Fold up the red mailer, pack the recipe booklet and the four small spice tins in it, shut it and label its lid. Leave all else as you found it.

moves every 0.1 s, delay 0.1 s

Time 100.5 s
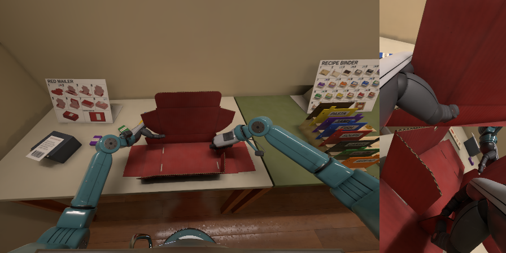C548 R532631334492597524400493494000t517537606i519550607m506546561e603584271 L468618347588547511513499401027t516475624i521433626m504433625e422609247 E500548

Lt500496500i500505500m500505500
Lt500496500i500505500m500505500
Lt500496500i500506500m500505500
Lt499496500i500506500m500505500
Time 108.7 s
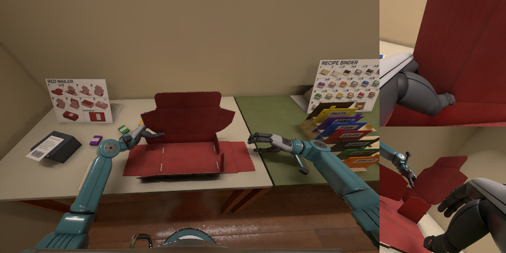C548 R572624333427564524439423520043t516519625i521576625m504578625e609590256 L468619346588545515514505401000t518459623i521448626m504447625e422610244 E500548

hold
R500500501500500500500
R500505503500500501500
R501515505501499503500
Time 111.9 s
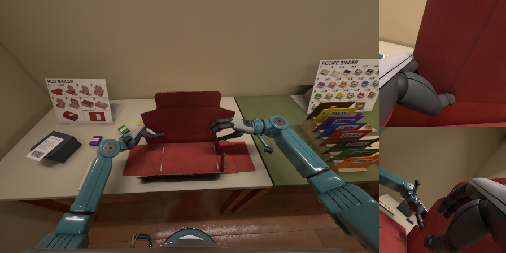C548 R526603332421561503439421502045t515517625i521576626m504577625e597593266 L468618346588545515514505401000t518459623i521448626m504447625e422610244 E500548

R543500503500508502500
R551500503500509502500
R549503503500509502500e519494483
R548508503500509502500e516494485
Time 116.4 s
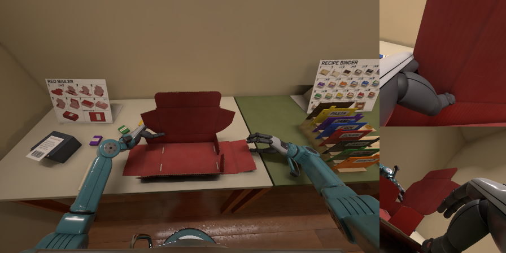C548 R568621333414543528459410513050t516512625i521576626m504577625e600594261 L468619346588545515514505401000t518459623i521448626m504447625e422610244 E500548

R489478500t502507500
R492488500500499502500t501506499
Rt501505499
R498500501500500501500
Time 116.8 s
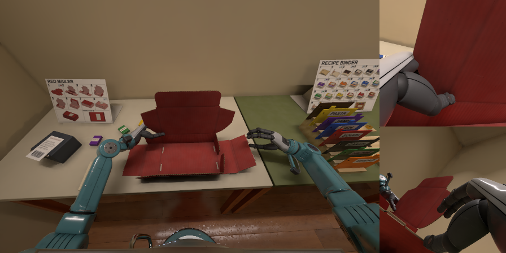C548 R566615333413541527461409512044t516518624i521576626m504577625e602595257 L468619346588545515514505401000t518459623i521448626m504447625e422610244 E500548

hold
hold
R486494502499497497500t500501500
R473487503498493494500
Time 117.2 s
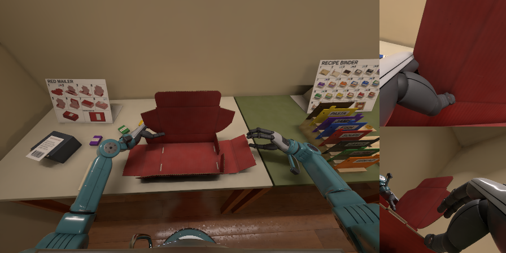C548 R564614333413543526459410512043t516519624i521576626m504577625e602595257 L468619346588545515514505401000t518459623i521448626m504447625e422610244 E500548

R465484502498491492500t499500500
R465484501498491492500
R466484501499491493500t499499501
R467484501499492494500e500494510
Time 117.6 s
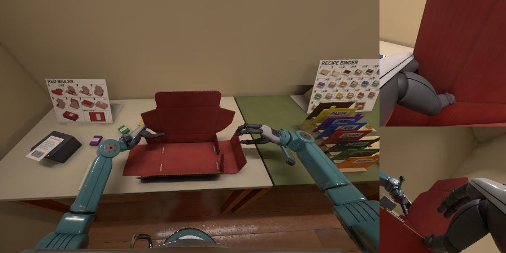C548 R550608333417553513447415508044t516518624i521576626m504577625e602593259 L468619346588545515514505401000t518459623i521448626m504447625e422610244 E500548

R466485500499492495500t499500500e499494511
R467486499499493495500
R465492499500495497500
R465499500500497498500
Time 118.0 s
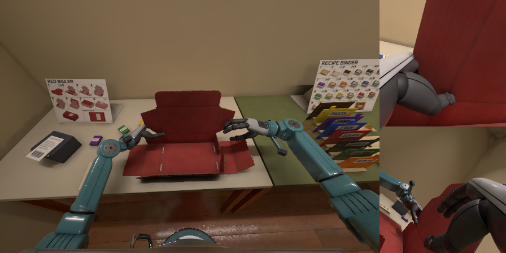C548 R536602332420559505441419503045t515517624i521576626m504577625e601592264 L468619346588545515514505401000t519458623i521448626m504447625e422610244 E500548

R465504500500497498500
R471503500500498498500t500499500
R499501501500503499500
R531500502500507501500
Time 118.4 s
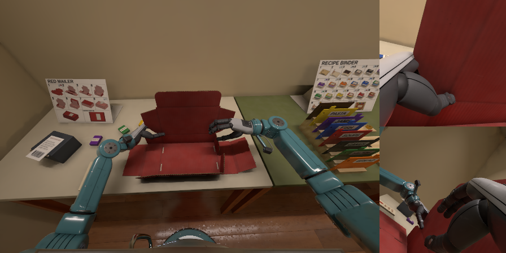C548 R527603332421561504439421502045t515517624i521576626m504577625e598593265 L468619346588545515514505401000t519459623i521448626m504447625e423610244 E500548

R549500503500509502500e523494482
R551501503500509503500e522493483
R549505503500509503500
R548511503500508502500
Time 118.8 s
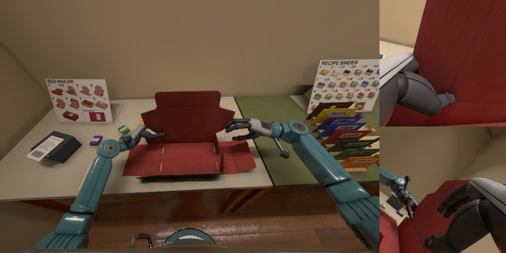C548 R547604333420558514443419510045t515517624i521576626m504577625e606591258 L468619346588545515514505401000t519459623i521448626m504447625e422610244 E500548

R547516503500509502500
R545520503500509502500
R539528502501507502500
R530535502501504502500
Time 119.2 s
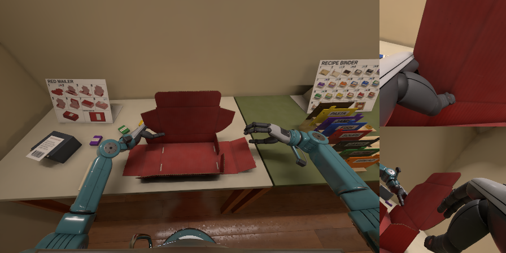C548 R566612334421556524447417516045t515517624i521576626m504577625e607591255 L468619346588545515514505401000t519459623i521448626m504447625e422610244 E500548

R510540502
R493539501
R489526501
R494510501
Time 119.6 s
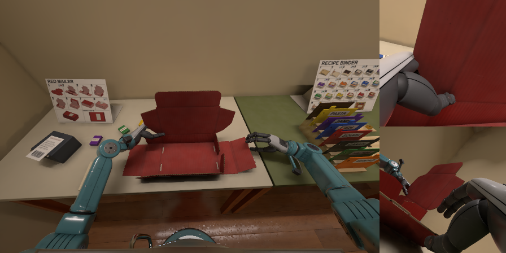C548 R568626334420554526448416516045t515517624i521576626m504577625e601594260 L468619346588545515514505401000t519459623i521448626m504447625e422610244 E500548

hold
hold
hold
R490504500499500498500e502502495
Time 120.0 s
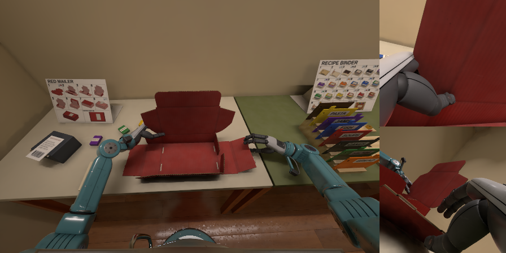C548 R567627334420555526448416516045t515517624i521576626m504577625e601594260 L468619346588545515514505401000t519459623i521448626m504447625e422610244 E500548

R480507498499500497500e501505490
R476502498499499498500
R478494499500497500500
R478489500500496502500
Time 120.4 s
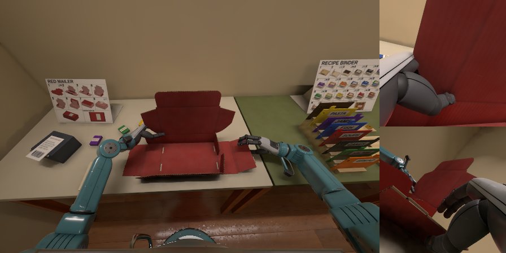C548 R559627333421557524445418516045t515517624i521576626m504577625e601596257 L468619346588545515514505401000t519458623i521448626m504447625e422610244 E500548

R477488500500495502500
R475492499501493502500
R473496499501492503500t501501500
R471497498500490503500t501502500
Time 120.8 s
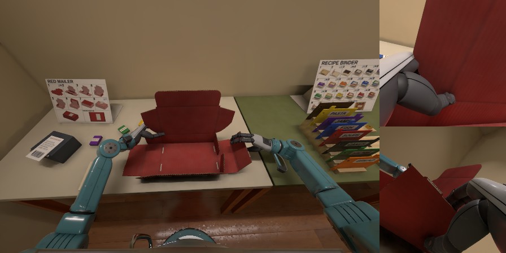C548 R549623333418554517447416510048t513514624i521576626m504577625e598597259 L468619346588545515514505401000t519458623i521448626m504447625e422610244 E500548

R469495497500488501500t502503500
R466494496500487497500t503506500
R466493495499487495500t503512500i500496499m500498499
R473496496499491498500t504525499i500490499m500495499e494498510
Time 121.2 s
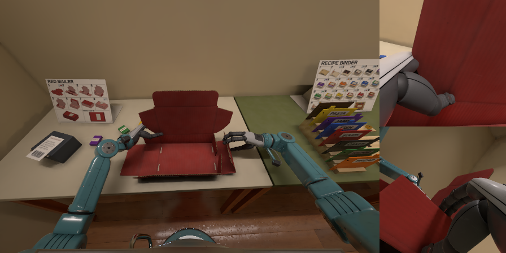C548 R540619331420560503440420502059t513502624i521576625m504577625e596595265 L466619346588546516515506401000t518458623i521447626m504447625e421610244 E500548

Rt503524499i500493499m500496499
Rt503523499m500497500
Rt502500501i500508501m500503501
Rt503487503
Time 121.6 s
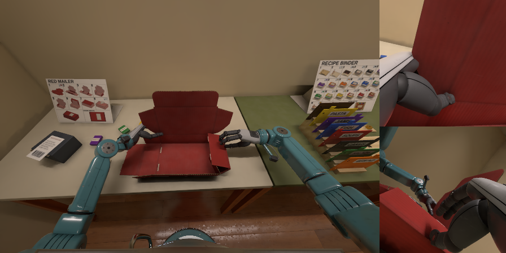C548 R537618330420560501440420500025t513532621i521570625m504573625e596594266 L466619346588545516515506401000t518458623i521448626m504447625e422610244 E500548

Rt503481504
Rt504478504
Rt504476503
Rt505474503
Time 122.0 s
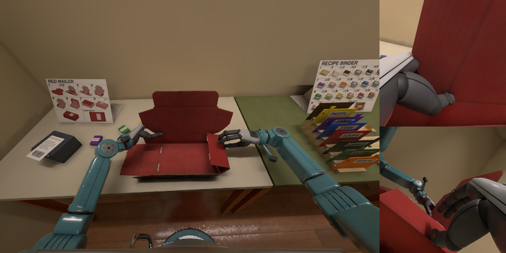C548 R537617330419559501441419499033t513528623i521577626m504576625e596594266 L466619346588546516515506401000t518458623i521448626m504447625e422610244 E500548

Rt505473502
Rt506472501
Rt506472501
Rt506473500
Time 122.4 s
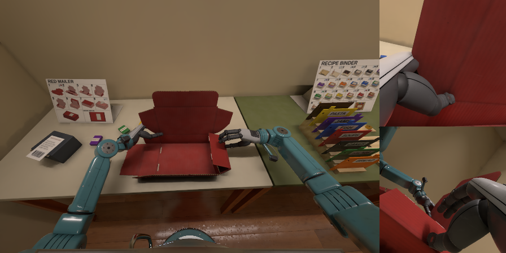C548 R538616331419559501441419499042t514520624i521577626m504576625e596594266 L466619346588546516515506401000t518458623i521448626m504447625e421610244 E500548

Rt506475500
hold
Rt506487500
Rt506503501
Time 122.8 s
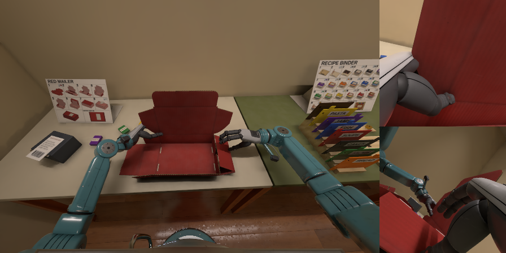C548 R537618330421561500439421500068t519494624i521577626m504576625e596594266 L466619346588545515515506401000t518458623i521448626m504447625e422610244 E500548

Rt501509501
Rt500514501
Rt499515501
R500502501500500501500t498514500
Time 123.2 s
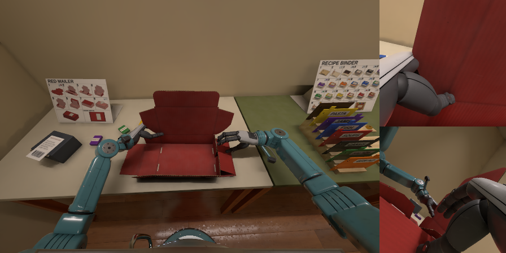C548 R536619330420559500441420500056t520506625i521577626m504576625e595595266 L467619346588545515514506401000t518458623i521448626m504447625e422610244 E500548

Rt497512500
Rt497509499
Rt497506499
hold
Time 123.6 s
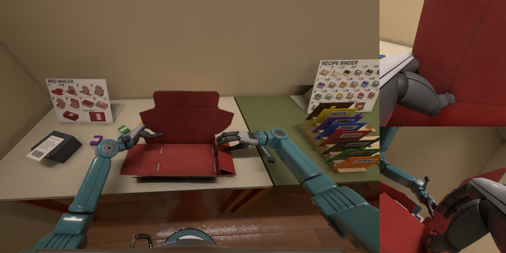C548 R536619330419559500441419500043t517519624i521577626m504576625e595595266 L467619346588545515514506401000t518458623i521448626m504447625e422610244 E500548

Rt498501500
Rt498500500
Rt498499500
R503499501500501500500t498498500
R510495501500503501500t498497501
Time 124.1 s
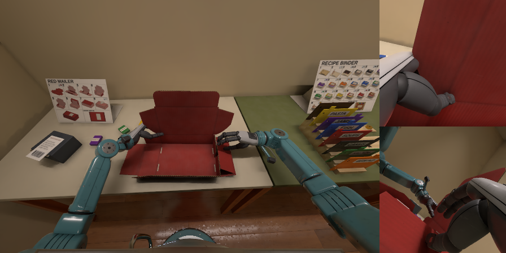C548 R536619329419559500441419500041t515521624i521577626m504576625e595595265 L467619346588545515514506401000t518458623i521448626m504447625e422610244 E500548

R517491501500506502500t499496501
R521489501500508502500t500496501
R525489501500510502500t500497500
R529490502500512502500
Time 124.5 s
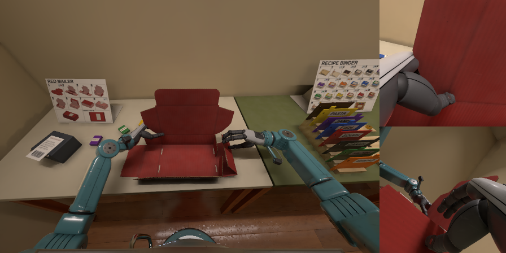C548 R543615330419558508443418505045t514517625i521577626m504576625e601595259 L467619346588545515514505401000t519458623i521447626m504447624e422610244 E500548

R534494503500513503500t501499500
R539503503500513502500t501500500e514498481
R537516503500513502500t501501500e508500485
R528530503500513501500e499505488
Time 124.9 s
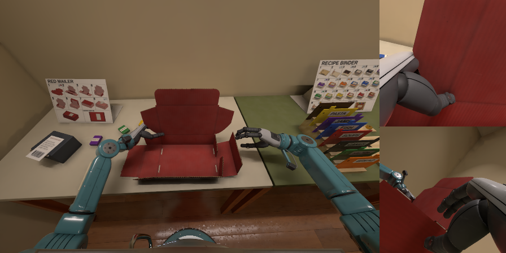C548 R558613331420555523447417515046t515516625i521577626m504576625e606594251 L467619346588545515514505401000t519458623i521447626m504447624e422610244 E500548

R516533502500510500500e493508493
R507521501500506500500e495505497
hold
hold
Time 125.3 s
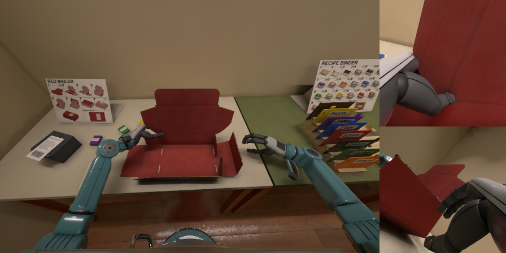C548 R564623332423554533450416522045t515517625i521577626m504576625e604596249 L467619346588545515514505401000t519458623i521447626m504447624e422610244 E500548

hold
R491508500494504502500 L504515494
R482515498489508504500 L502516492498502501500
R477515497488509504500 L501516491e502502493
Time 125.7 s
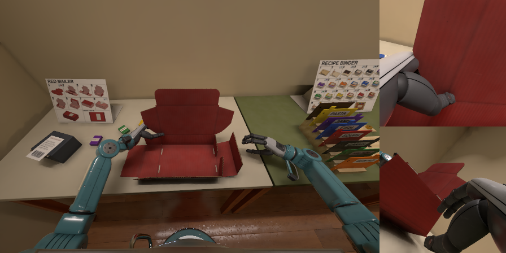C548 R562626332423555533453417528045t515517625i521577626m504576625e603598246 L467619346588545515514505401000t519458623i521447626m504447625e422610243 E500548

R478511498491507503500 L500517491497502502500e502502493
R479507500495504501500 L500517493
R479503501498502500500
R478501500500501500500 L500517495
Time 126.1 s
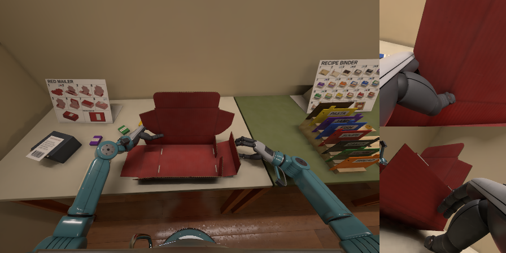C548 R553629331424556533458419541045t515517625i521577626m504576625e600601241 L467619344588545514513506401000t519458623i521447626m504447625e422610242 E500548

R479500499
R485496498504496501500
R490491498507491502500i501499500
R492490498508487501500
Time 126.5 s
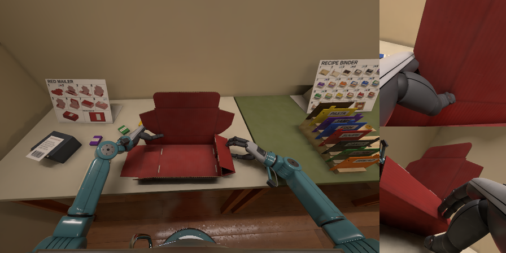C548 R546628330422554533458417536046t515517625i521578626m504577625e597603242 L467619344588545514513506401000t519458623i521447626m504447625e422610242 E500548

R493490499508485500500
R492491499507484499500
R491491499506483499500
R489491498504483497500e501490527
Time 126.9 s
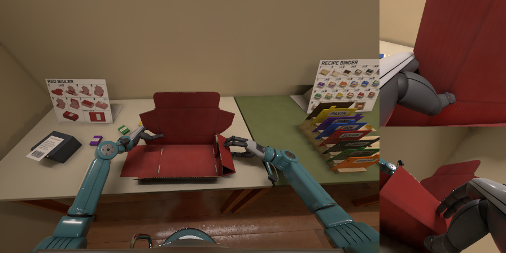C548 R542624328416550521453414517045t515517625i521577626m504577625e596601252 L467619344588545514513506401000t519458623i521447626m504447625e422610242 E500548

R487491499503484495500
R483491498501486493500
R480492498500489492500
R486495498499494495500
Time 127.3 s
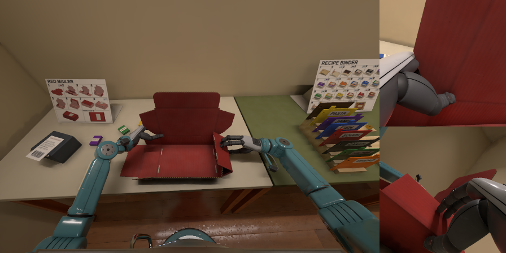C548 R537620327417556505444417503046t514516625i522577626m504577625e596597260 L467619344588545514513506401000t519458623i521447626m504447625e422610242 E500548

R494499500499498498500t501502500
hold
hold
R490500497500499493500
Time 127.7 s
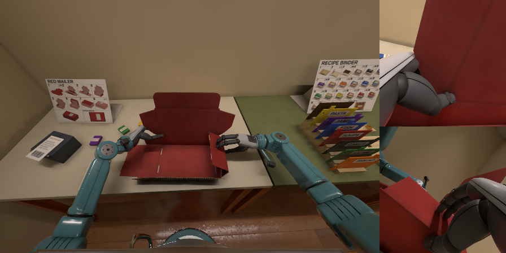C548 R534619326419559502441419501046t515516625i522577626m504577625e596596261 L467619344588545514513506401000t519458623i521447626m504447625e422610242 E500548

R481499494500498486500
R482501495500499483500t501502500m499500500
R489503498500500483500
R493505500499500483500
